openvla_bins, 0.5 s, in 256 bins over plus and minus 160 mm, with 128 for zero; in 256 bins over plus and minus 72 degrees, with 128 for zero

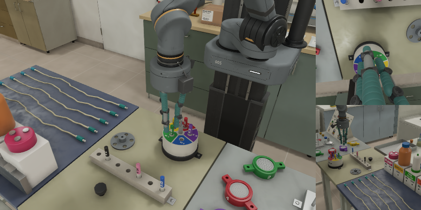R 33 54 734, 2 80 59, -100 7 -6, 26. Camera 657, -1 -81 -59

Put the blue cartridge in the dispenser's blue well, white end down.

113 201 84 128 122 123 52
